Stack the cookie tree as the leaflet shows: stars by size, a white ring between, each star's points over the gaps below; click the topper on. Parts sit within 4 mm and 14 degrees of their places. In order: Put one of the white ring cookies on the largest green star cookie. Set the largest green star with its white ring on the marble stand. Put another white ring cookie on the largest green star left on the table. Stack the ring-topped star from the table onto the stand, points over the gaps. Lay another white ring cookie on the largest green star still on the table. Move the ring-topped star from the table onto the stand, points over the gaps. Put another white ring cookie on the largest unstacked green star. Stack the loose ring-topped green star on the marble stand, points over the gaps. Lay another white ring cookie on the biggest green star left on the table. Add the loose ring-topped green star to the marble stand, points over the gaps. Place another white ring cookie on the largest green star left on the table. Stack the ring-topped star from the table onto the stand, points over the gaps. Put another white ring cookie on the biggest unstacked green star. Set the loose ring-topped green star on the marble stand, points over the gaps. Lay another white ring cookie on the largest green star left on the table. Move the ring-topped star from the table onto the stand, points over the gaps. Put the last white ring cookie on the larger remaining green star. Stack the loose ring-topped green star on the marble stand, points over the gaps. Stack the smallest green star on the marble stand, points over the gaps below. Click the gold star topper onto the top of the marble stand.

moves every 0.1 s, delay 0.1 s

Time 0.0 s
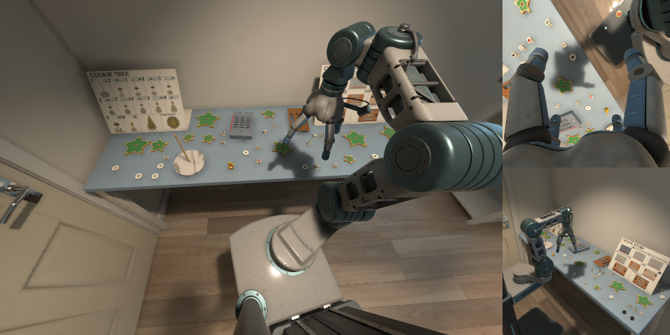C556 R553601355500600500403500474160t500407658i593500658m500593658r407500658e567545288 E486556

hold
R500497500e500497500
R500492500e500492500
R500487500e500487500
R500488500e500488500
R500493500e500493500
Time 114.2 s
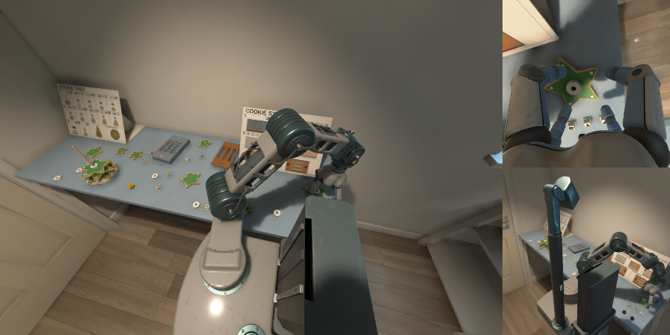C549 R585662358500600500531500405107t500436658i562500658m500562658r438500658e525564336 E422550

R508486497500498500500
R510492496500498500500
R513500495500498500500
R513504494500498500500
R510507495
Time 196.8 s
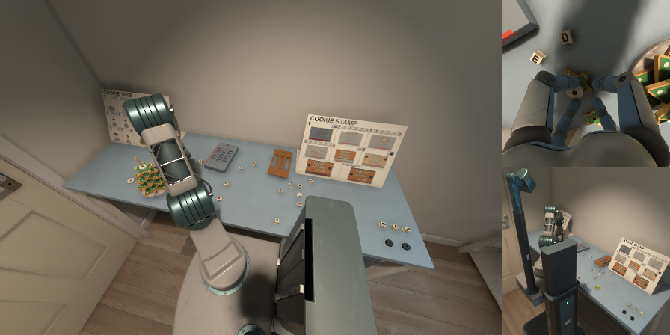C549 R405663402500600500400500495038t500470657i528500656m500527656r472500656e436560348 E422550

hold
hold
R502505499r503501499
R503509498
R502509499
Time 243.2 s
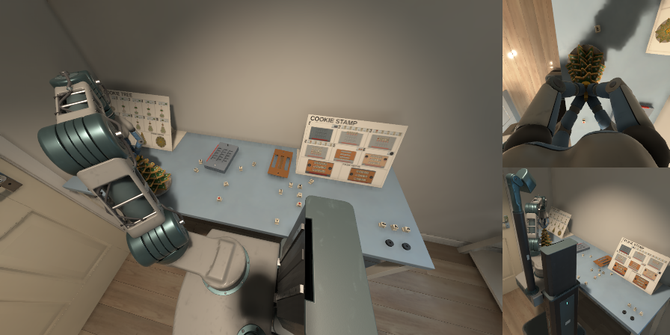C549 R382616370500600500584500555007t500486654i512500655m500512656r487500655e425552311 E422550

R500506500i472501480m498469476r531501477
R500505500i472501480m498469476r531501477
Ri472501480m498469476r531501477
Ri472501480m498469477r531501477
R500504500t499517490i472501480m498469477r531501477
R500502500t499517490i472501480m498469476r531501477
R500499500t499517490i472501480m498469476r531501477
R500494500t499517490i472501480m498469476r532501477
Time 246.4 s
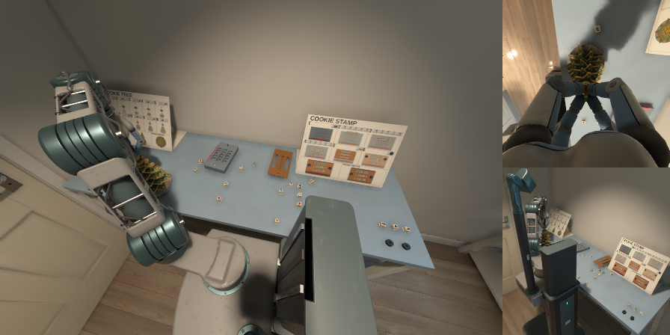C549 R382616370500600500584500555009t500485656i513500656m500513656r486500656e425552312 E422550

R500506500t500499500i499502499m497493496r507502496
R500506500i500502500m498494497r507501497
R500507500i500502500m498495497r506501497
Ri500502500m498495497r506501497
Ri500502500m498495497r506501497
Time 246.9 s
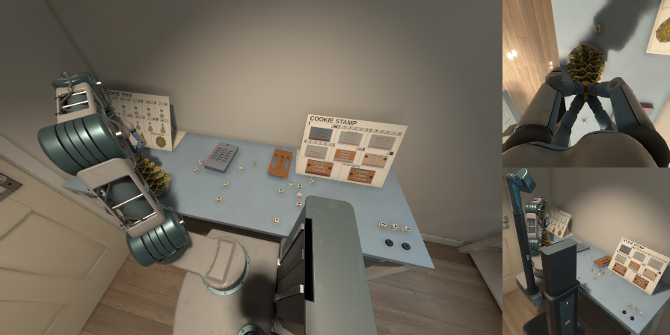C549 R383617370500600500584500555011t500484656i514500655m500513656r485500656e424551311 E422550

Ri500502500m498495498r506501497
Ri500502500m498495498r505501497
Rt500503499i496502499m498491496r510501495
Rt499510495i485502492m497481490r519501489
Rt499518489i473502482m497471480r530501480
R499506500t499520488i471502480m498468477r533501477
R499508500t499519489i472502480m497469477r532501477
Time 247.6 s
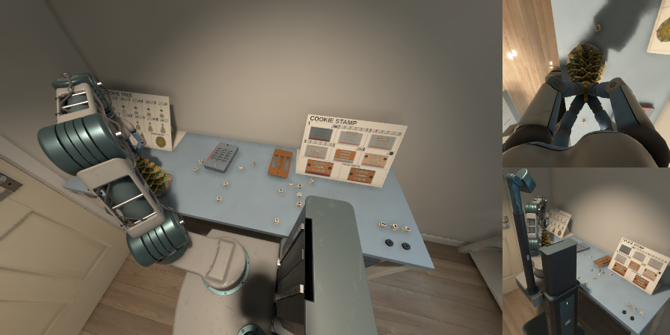C549 R383617370500600500584500555007t500486655i512500655m500512655r486500655e424552311 E422550

R498509500t499518489i472502480m497469477r532501477
R498510501i472502481m497469478r532501478
R498511501t500519489i471500479r530500479
hold
R498512500
hold
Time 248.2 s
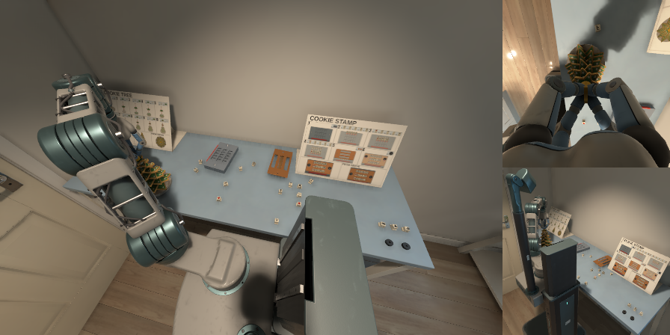C549 R382618370500600501584500555007t500486655i512500655m500512655r487500655e424551312 E422550

R498511501
hold
R498510501
R498507501
R498504501
R498501501
R498498500
hold
R499498500
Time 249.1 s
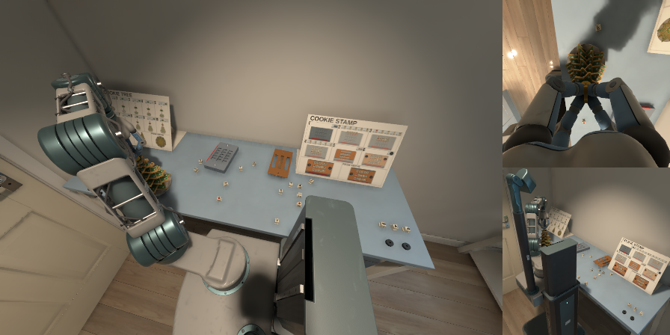C549 R383617370500600500584500555007t500486655i512500655m500512655r486500655e425552311 E422550

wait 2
R500499500
R500500500t500514491i477500485m500476484r524500485
Rt500505498i492500496m500491496r509500496
Rt500499500i501500500m500501500r499500500
Rt500497500i503500500m500503500r497500500
Rt500495500i505500500m500505500r495500500
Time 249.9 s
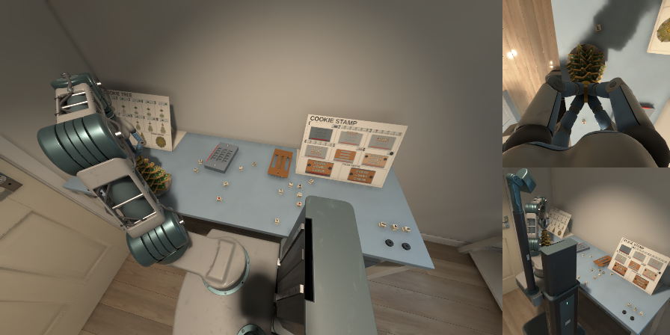C549 R383617370500600500584500555011t500484656i514500656m500514656r485500656e424552311 E422550

Rt500491501i511500501m500511501r491500501
Rt500489501i513500501m500512501r489500501
Rt500494501i509500501m500509501r493500501
R500499500t500494501i508500501m500508501r492500501
R500491500t500484501i517500501m500517501r483500501
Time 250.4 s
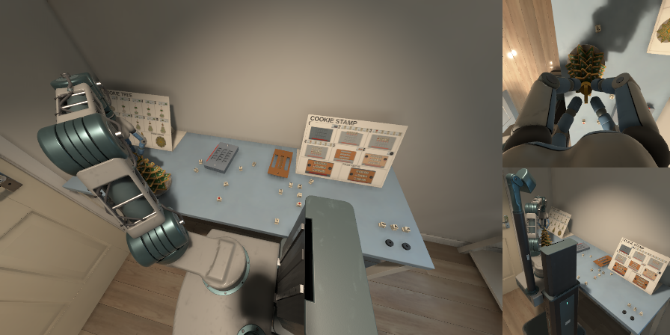C549 R382617370500600500584500555034t500473657i526500656m500526657r474500657e425552311 E422550

R501480499t500483501i517500501m500517501r483500501
R505468496
R510462491
R521465481
R530473472
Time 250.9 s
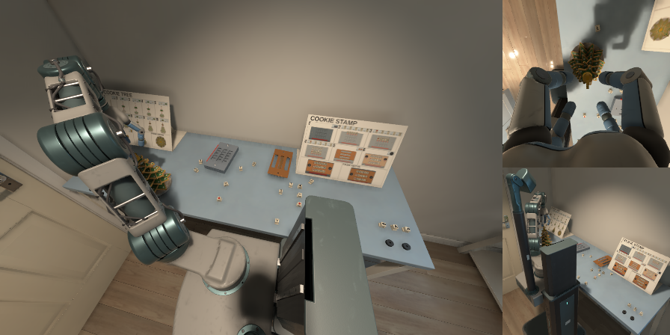C549 R386603367500600500584500555068t500456658i543500658m500543658r457500658e429549307 E422550

R536482466
R537488464
R537491464
R536492466
R530493472
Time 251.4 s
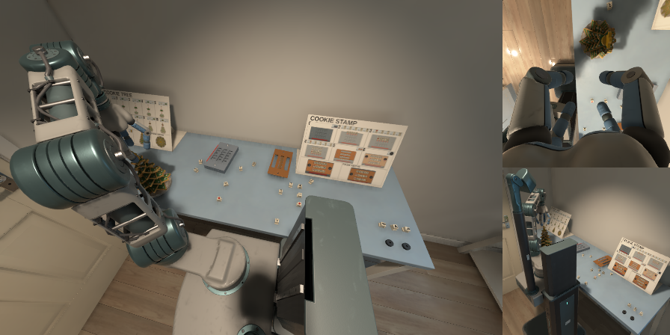C549 R405594349499600501584500555069t500456658i544500658m500544658r456500658e442546286 E422550

R521494481
R511497490
hold
hold
hold
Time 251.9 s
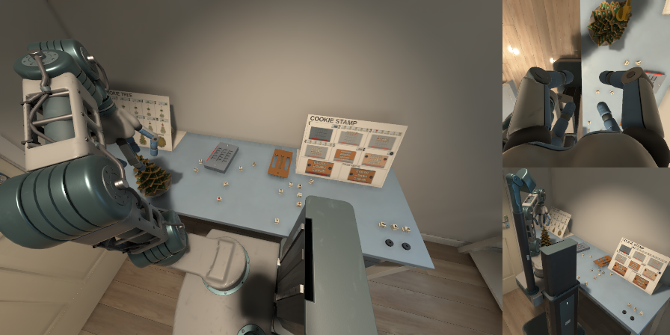C549 R413592342500600501584500555069t500456658i544500658m500544658r456500658e444546280 E422550

hold
hold
hold
hold
hold
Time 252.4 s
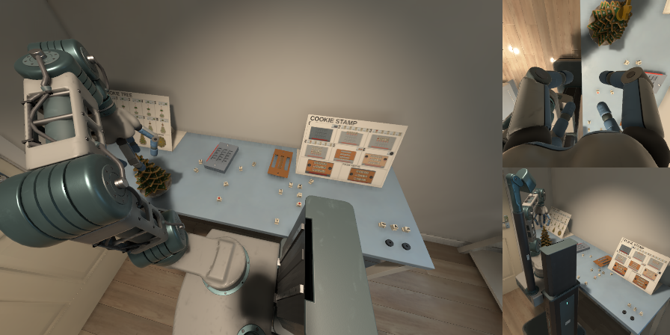C549 R413592342500600500584500555069t500456658i544500658m500544658r456500658e444546280 E422550

hold
hold
hold
hold
hold
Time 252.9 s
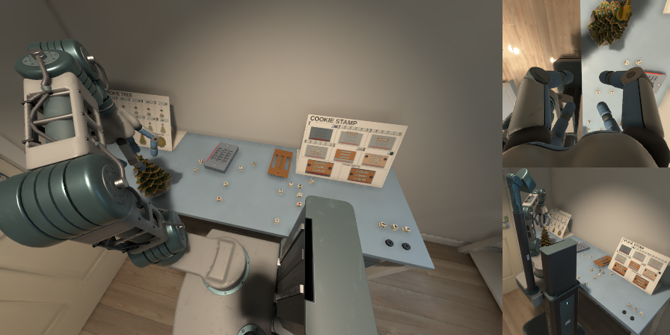C549 R413592342500600500584500555069t500456658i544500658m500544658r456500658e444546280 E422550

done
